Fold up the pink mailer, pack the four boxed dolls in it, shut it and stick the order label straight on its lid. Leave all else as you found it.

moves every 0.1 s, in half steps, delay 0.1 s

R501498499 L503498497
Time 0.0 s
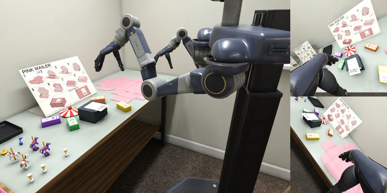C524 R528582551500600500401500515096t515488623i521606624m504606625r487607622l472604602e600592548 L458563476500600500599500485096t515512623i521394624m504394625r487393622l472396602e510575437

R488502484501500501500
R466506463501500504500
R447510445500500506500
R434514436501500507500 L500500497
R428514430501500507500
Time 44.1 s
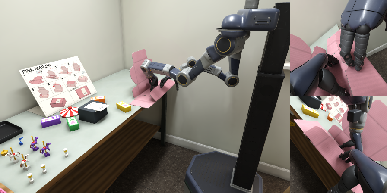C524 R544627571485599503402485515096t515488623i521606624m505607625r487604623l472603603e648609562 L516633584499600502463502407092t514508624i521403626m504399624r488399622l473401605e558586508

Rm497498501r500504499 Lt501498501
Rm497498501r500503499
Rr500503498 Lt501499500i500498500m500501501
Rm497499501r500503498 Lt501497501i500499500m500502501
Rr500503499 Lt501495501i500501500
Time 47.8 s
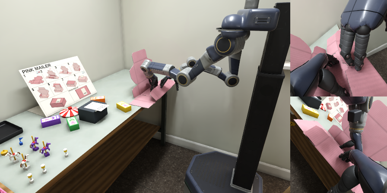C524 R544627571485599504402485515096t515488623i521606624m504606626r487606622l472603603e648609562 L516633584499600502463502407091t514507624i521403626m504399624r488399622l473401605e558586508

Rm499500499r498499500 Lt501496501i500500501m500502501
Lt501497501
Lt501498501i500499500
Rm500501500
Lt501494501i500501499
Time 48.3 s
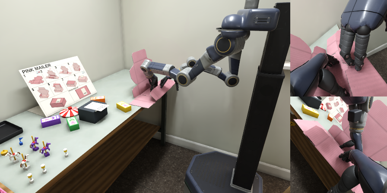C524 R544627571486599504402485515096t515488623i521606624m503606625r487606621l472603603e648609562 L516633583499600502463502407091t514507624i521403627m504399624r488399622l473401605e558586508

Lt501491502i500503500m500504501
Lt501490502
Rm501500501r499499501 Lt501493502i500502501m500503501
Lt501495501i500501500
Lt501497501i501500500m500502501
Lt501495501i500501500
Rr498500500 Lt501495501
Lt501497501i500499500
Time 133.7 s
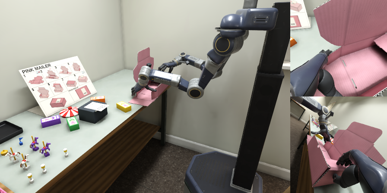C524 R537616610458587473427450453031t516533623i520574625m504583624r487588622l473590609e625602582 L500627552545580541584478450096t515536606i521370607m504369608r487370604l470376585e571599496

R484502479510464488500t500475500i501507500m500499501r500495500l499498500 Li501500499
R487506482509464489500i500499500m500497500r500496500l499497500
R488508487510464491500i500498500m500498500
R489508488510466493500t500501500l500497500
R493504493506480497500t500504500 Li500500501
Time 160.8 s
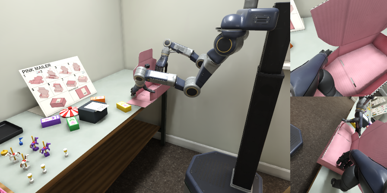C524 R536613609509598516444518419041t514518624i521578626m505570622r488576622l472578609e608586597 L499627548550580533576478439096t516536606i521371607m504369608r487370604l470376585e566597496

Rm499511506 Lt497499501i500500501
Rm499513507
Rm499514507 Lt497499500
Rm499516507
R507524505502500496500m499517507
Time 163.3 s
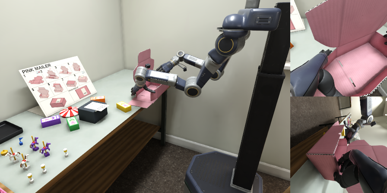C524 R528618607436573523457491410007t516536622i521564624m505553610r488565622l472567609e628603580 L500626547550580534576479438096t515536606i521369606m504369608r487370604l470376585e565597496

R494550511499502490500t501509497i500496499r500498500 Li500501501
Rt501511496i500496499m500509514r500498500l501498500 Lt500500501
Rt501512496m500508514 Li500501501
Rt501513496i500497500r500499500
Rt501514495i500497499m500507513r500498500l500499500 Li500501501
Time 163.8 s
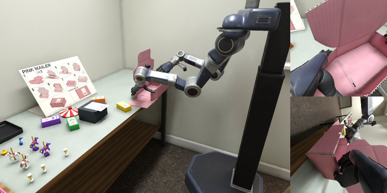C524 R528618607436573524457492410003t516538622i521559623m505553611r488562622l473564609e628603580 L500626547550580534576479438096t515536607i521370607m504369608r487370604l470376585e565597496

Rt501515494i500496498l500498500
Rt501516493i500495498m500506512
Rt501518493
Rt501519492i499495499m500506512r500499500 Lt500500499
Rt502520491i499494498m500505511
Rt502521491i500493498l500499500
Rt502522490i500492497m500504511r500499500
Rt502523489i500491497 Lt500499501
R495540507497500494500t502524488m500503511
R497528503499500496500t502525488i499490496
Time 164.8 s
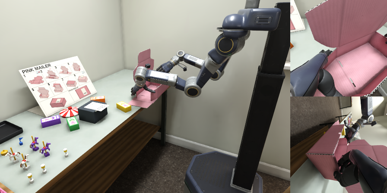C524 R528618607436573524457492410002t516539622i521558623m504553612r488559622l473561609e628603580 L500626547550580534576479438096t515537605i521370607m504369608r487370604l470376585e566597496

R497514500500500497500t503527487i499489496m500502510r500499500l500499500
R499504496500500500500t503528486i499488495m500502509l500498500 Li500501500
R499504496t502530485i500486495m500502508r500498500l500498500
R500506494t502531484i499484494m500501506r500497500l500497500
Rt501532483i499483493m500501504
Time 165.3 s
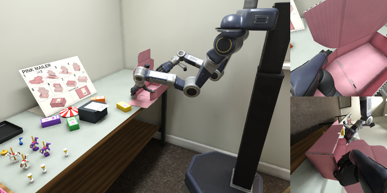C524 R528617607435572525457492410000t518539622i521558624m505549617r488558622l473560609e629604579 L499627548551580533576478438096t515537605i521371607m504369608r487370604l470376585e565597496

Rt501533482i499479491m500500502r500497500l500497500
Rt502533481i499477490m500500502
Rt502534481m500500502r500498500l500498500 Li500500499
Rt502535480i492476489m500500501 Li499499499
Ri496474488m500499500r500498500l500498500 Lt499499501
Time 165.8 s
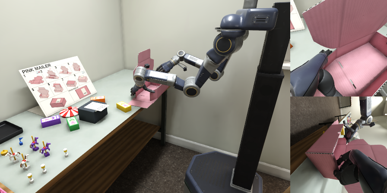C524 R528617607435572524456491410000t517542622i524560625m505545619r488554622l472556609e629604579 L499627548551580533576478438096t515537605i521371607m504369608r487370604l470376585e565597496

Li500499500
Rt503527486i497479491
R499502493t501510496i500493498r500501500l500501500 Lt500499500
Rt501499500i502501500m500502501r500502500l500502500 Li500501501
Rt501498500i503502500m500504501r500504500l500504500
Rt501498500i501503500m500506502r500504500l500504500 Lt501499501
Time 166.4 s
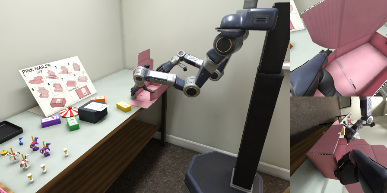C524 R528617607435572524457492410000t516541623i521561625m505543618r488553622l472555609e629604579 L499627548551580533575478438096t514537605i521370606m504369608r487370604l470376585e565597496

Rt500498500i501503500m500507502r500505500l500505500 Li501501501
Rt499492501i501504500m499514505r500509500l500508500
Rt498490501i500503500m499518507l500508500
Rt499493501i499502499m499522509l500505500
Ri498499499m499526509
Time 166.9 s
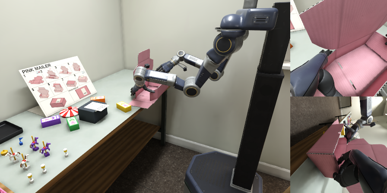C524 R528617607435572525456492410012t516532624i523570626m505549618r488563622l472565609e629604579 L499627548551580533575478438096t515537605i521371607m504369608r487370604l470376585e565597496

Ri499496499m499527508
Ri499492499m499526508 Li500499499
Ri499489498m499527507
Ri499487498m499528508
Ri499485498m500529508
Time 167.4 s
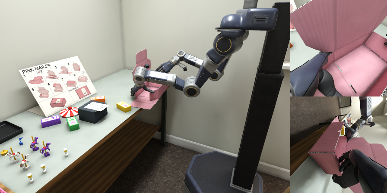C524 R528617608435572525456491411023t516529624i521577626m504558622r488565622l472566609e629604579 L499627548551579533576477439096t515537605i521370607m504369608r487370604l470376585e565597496

Ri499483497m500529508
Ri499482496m500530507
Ri499480496m500531507
Ri500479495m500533507 Li500500501
Ri500478495m500534507
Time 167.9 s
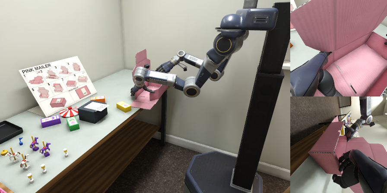C524 R528617608435572525456491411023t516529624i521575626m504559623r488565622l472566609e629604579 L499627548551579533576477439096t515537605i521370606m504369608r487370604l470376585e565597496

Ri499478494m500535507 Li500501501
Ri498477494m499536507
R498504491500490494500i498476493 Li501501500
R496502493503478489500i499475493m499537507
R493502495505470482500i499474492m499538507
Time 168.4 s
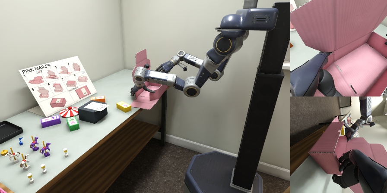C524 R528617608436573524457492410022t516529624i521574626m504559623r488565622l472566609e628604580 L499627548551579534576477439096t515537605i520371607m504369608r487370604l470376585e565597496

R493502495505468479500i499473492
R493502495505466479500i499472491
R493502495502466479500i499471490
R494502497502472482500i499469490m499541508
Ri499468489 Li501499500
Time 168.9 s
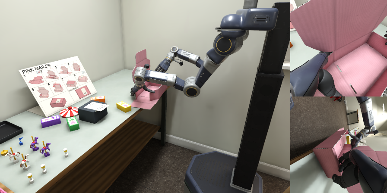C524 R526616608443582510482500402021t516529624i521574626m505556621r488565622l472566609e618595592 L499627548551579534576477439096t515537605i521371607m504369608r487370604l470376585e565597496

Ri499467488
R502506493500496497500i500466487m498542508
Ri501465487 Lt499498501
hold
Li501501500
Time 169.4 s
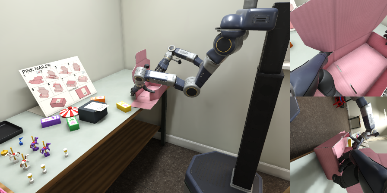C524 R526616608445583508487501401020t516529624i524574627m505555621r488565622l472566609e615593594 L499627548551579534576477439096t515537605i521370607m504369608r487370604l470376585e565597496

R504506496500496492500
R503506497497494481500
R500506497491494473500m497542509
R499508499491496470500m496542509
R501512499494496473500 Li500499500
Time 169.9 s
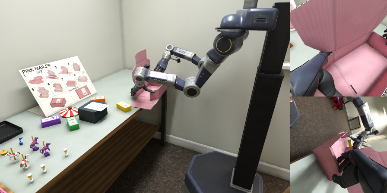C524 R525616608454589504487498401019t516529624i525573627m505554620r488565622l472566609e612589596 L499627548551579533576477439096t515537605i522371607m504369608r487370604l470376585e566597496

R501514499495494477500m495542510
R503518500495496483500m495541510
R504520499499496490500 Lt499499501
R504522499
hold
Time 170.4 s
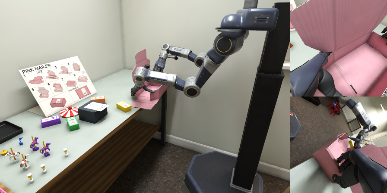C524 R525616608466594499487494401018t516529624i525571626m504553618r488565622l472566609e606583599 L499627548551579533576477439096t515537605i521370607m504369608r487370604l470376585e566597496

hold
Li500501500
Rm496542511
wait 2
R504522499510496491500m497542511 Li500499499
R503524497520496487500
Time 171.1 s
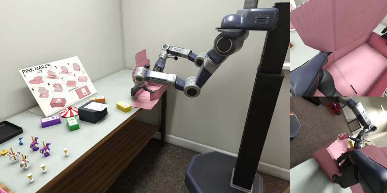C524 R525616608466594499487494401018t516529624i525571626m504552617r488565622l472566609e606583599 L499627548551579534576477439096t515537605i521371607m504369608r487370604l470376585e566597496

R503528497525496486500
R504530499523498484500 Li501499500
R504532499523498484500
R506534500523496484500
R506534503518496487500
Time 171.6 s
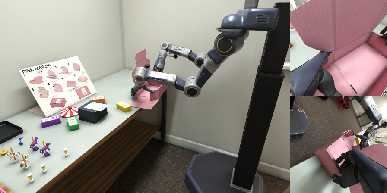C524 R525616607472595516487512402016t516529624i525571626m505551616r488565622l472566609e605583598 L500627548551579534576477439096t515537605i521370607m504369608r487370604l470376585e565597496

R507536505 Li501501500
Rm497545513
hold
hold
R508534506513498488500m498545513
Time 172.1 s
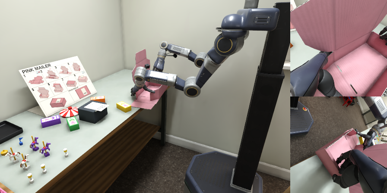C524 R525616607474594521487518402015t516529624i525569626m505549615r488565622l472566609e605583597 L500627548551579533576478439096t515537605i521371607m504369608r487370604l470376585e565597496

R507534505522498485500 Li501499500
R507534502528498483500
R508534503529498482500
R508534506528498483500
R510534508525498486500 Li499500500
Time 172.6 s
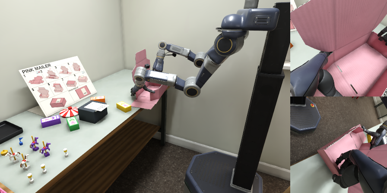C524 R524616606482590540489539408013t516529624i526567625m505547614r488565622l472567609e603582596 L499627548551580534576478439096t515537605i522370607m504369608r487370604l470376585e565597496

R509532510516498488500
Ri494476490m498548516 Lt499499501
hold
Ri497478491
Ri503482493m497549516
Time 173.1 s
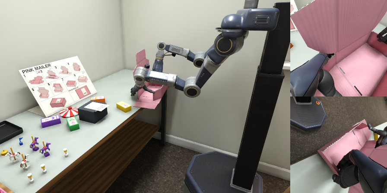C524 R524616606484588546491545411008t516529624i516560623m505544613r488565622l472567609e602582596 L499627548551579534576478439096t514537606i521370607m504369608r487370604l470376585e566597496

Ri503484494
Ri502485495 Lt500499501
Ri502486495m498549515 Li500501500
Ri502487495 Li500501501m500501501r500503503l500501502
R508530509i502488496 L503500503t500495504i500503502m500502501r500506506l501503504
R510532508i502489497 L506500500r500505505
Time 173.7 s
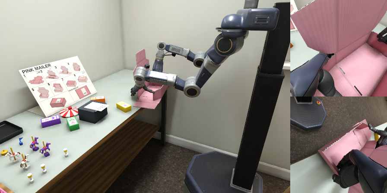C524 R524616606484587546491545411008t516529624i516561623m505544614r488565622l472567609e602582596 L499627548551579534576478438096t515537606i521371607m504370608r487370605l470376585e565597496

Ri502491497 L506500500
R508532506i502492498 L506500500
R508534506i502493498 L506500500l500501501
Ri502494499 L506500500
R508534506i502495499 L506500500i500501501m500501501
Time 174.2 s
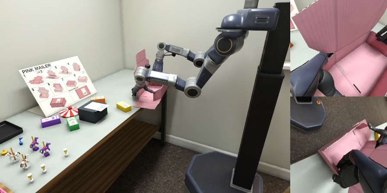C524 R524616606484587546491545411008t516529624i518561624m505544614r488565622l472567609e602582596 L501626547551579533575478438096t514534608i521373609m504371609r488375610l471380589e566598496

R508536506i502496499 L506500500t501497502r500501501
Ri502497499 L506500500
R508536503i502499500 L506502500t502497503i500501501m500501501
Ri502500500 Ll501501501
Ri502500501 Lt501497502i500501501m500501501r500501501
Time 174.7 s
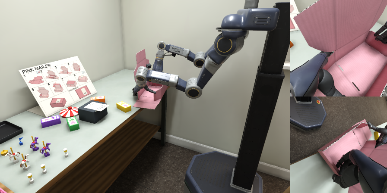C524 R524616606484587547491546411009t516529624i520563624m505544614r488565622l472567609e602582595 L502626546551580533575478438096t514532610i521374610m504373610r488376611l471380589e567598495

Ri502501501 L500502503t501496502i500502501m500502501r500502501l501502502
Ri501501501
Ri501501501
R508536503i500501500
Ri500501500m497548516
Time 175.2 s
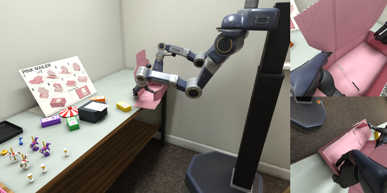C524 R524616606484587547491546412011t516529624i522566625m505544613r488565622l472567609e602582595 L502626546551579533575478438096t514530611i521376611m504375611r488378612l472382592e567598495

Ri500501500 Lt501498502
Ri500502500
Ri499502500 L501502501
Ri499501500 L504502502
R508538503i499498500
Ri500496500 L503502500
R507538502 L503502500i500501501
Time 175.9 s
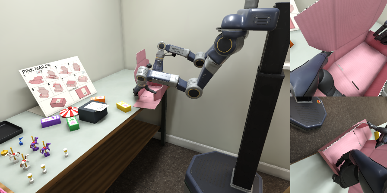C524 R524616606484587547491546412011t516529624i521566625m505544613r488565622l472567609e602582595 L502626545551580533575478438096t514530612i521376611m504375611r488378612l472382592e568599495

R507540502
L501502501
Rm498549517 Lm500500501
hold
Lr500501501
Ri500498500
Lm500501500
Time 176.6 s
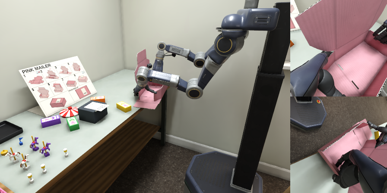C524 R524617606484587547491546412010t516529624i521565626m505544613r488565622l472567609e602582595 L503626545551580533575478438096t514530612i521376611m504375612r488379612l472382592e568599495

hold
Ri500498499m497549517
hold
L501502501
L504502502
L507502502
Rm497549517 L507502502
Li500503502
Ri499498500 Li501503502
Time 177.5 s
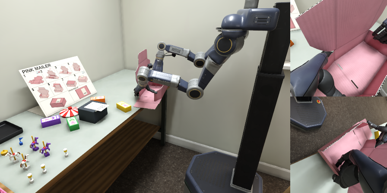C524 R524617606484587547491546412010t516529624i521564625m505543612r488565622l472567609e602582595 L504626545550580533576478438096t514529612i520375611m504375612r488379613l472382592e569599494

L501504501
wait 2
Rt499501500i500498499m498535517r500497500l500497500
Rt500506499i501496499m499522514r500492500l500493500
Rt500508498i500495499m499518513
Ri500496499m499519513l500495500
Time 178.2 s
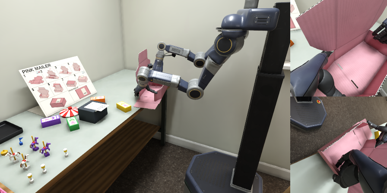C524 R524617606484587547491546412006t515531624i521563625m505542611r488561622l472563609e602582595 L504626545550580534576478439096t514530612i521375611m504375612r488379613l472382592e569599494

Rt500506499i500497500m499520515r500498499 Li499503502
Rt500507498i500497499m499520515
Rt500509498i500496499m499519515r500499500 L503502503
Rt501510497i500495499r500499500l500499500 Li500503502
Rt501511497m499518515 Lt499499501
Rt501513496i500494498r500499500
Rt501514496l500499500 Ll500501501
Rt501515495i500493498m499517515r500499500 Li500504502m500500501
Rt501516495 Lr500501501
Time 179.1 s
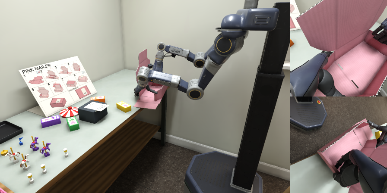C524 R524618605484587547492546412000t516534624i521559625m505538609r488555621l472557609e602582595 L504626545550580534576478439096t515529612i521376611m504375612r488379613l472383592e569600494

Rt501518494i499492498 Lt500498501
Rt501516495i499493498 Lm500501500
Rt500512496i500495498m499518515
R508532509t500509497i500497499m499519515 Lt499499501
R508536509t500507498i500498499
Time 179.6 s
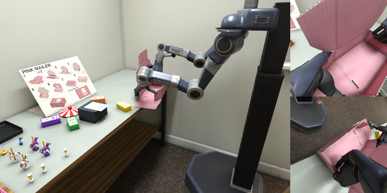C524 R524618605484587547492546412000t516533624i521558625m505538609r488554621l472557609e602582595 L504626545550580534576478439096t515529613i521376612m504376613r488380614l472383593e570600494

R508540509
R509542510 Li500504503m500500501r500501500l500501501
R509542510t500510498 Lt500498501i500505503m500501501r500501501
R509542510t500512497i500498500 Lm500502501r500501501l500502502
R509544510 Lt500498501i499505503m500502501r500502501
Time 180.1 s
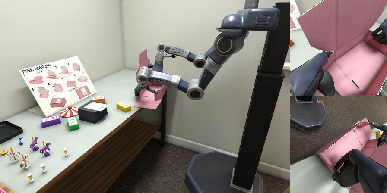C524 R524619605484587547492546412000t516531625i521557624m505535606r488554621l472557609e602583595 L504626544550580534576478439096t514527614i522377612m504377614r488381614l472384593e570600494

Li499505503
R511542512t499511497 Li499506504m500501501
Rt499510497i500501500 Lr500501501l500501501
Rt499509498m499524520 Lt500498501m500501501
Rt499509498 Li500506503m500501501l500501501
